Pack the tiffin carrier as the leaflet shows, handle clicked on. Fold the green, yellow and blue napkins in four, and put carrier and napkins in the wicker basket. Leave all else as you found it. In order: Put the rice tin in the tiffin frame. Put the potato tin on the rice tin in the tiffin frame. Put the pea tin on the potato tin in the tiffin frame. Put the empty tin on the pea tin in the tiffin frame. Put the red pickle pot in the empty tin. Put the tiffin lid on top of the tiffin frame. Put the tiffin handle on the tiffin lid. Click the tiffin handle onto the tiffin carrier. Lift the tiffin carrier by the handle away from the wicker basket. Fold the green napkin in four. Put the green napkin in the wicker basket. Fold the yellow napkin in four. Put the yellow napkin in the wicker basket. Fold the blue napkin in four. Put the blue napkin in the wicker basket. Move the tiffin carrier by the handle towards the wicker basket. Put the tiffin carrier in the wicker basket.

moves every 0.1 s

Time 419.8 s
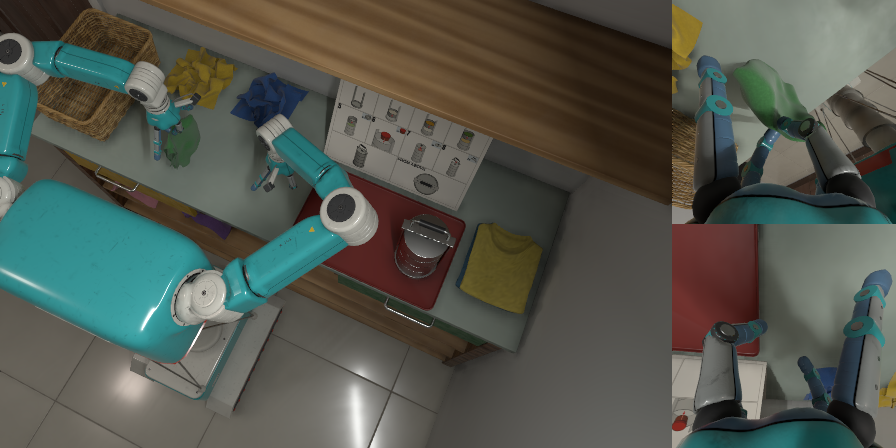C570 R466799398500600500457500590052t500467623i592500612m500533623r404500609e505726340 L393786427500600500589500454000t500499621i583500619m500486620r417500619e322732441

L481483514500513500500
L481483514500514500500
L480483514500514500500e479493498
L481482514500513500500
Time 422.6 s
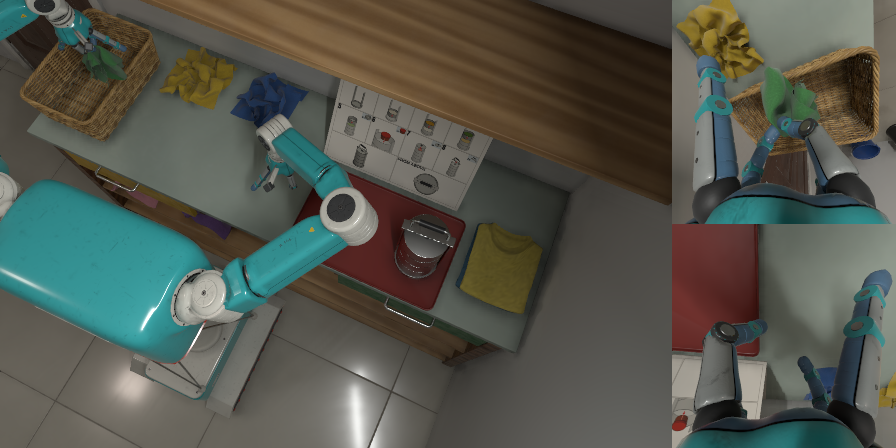C570 R466799398500600500457500590052t500467623i592500612m500533623r404500609e505726340 L344762474506599513493513401000t500499621i583500619m500486620r417500619e280730433

L500498499500501500500
hold
L499499499500500500500
hold
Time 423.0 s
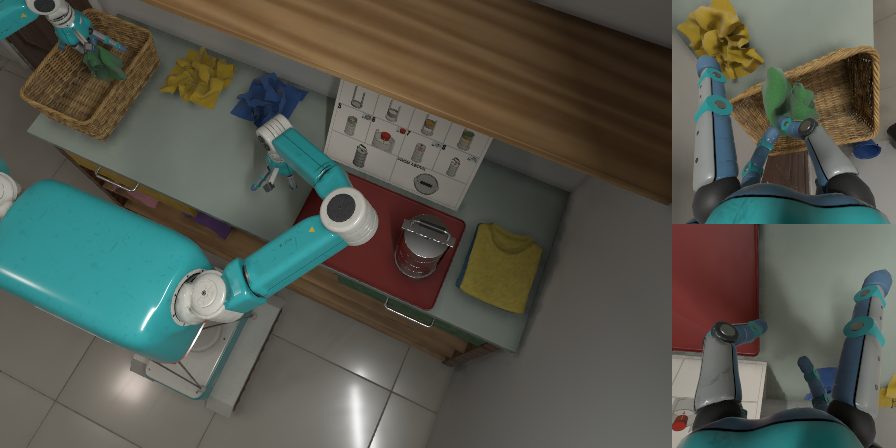C570 R466799398500600500457500590052t500467623i592500612m500533623r404500609e505726340 L344762474506599513492513401000t500499621i583500619m500486620r417500619e280730433

hold
L500498499
hold
hold
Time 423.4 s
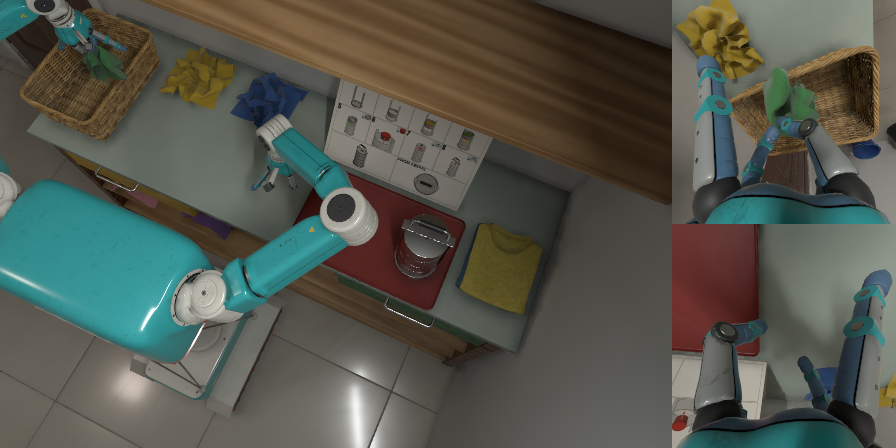C570 R466799398500600500457500590052t500467623i592500612m500533623r404500609e505726340 L344762474506599513492513401000t500499621i583500619m500486620r417500619e280730433

hold
hold
hold
hold
hold
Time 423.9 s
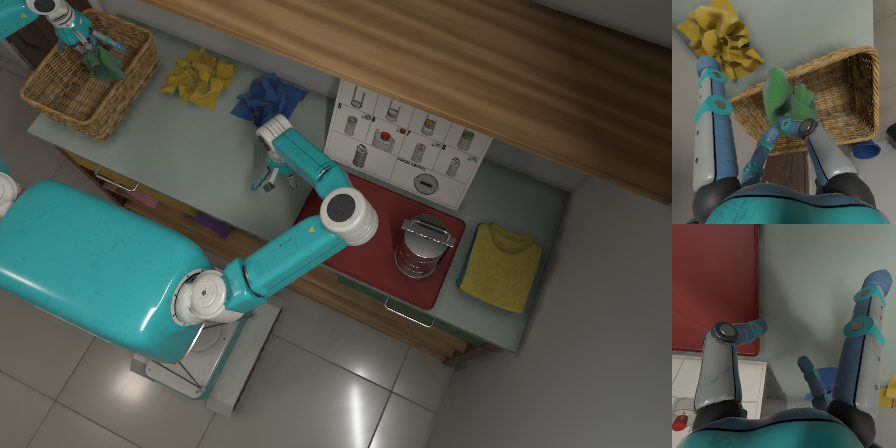C570 R466799398500600500457500590052t500467623i592500612m500533623r404500609e505726340 L344762474506599513492513401000t500499621i583500619m500486620r417500619e280730433

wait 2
L498499503501501500500
L495499507501502500500
L492499511502504500500
L491498515503505500500
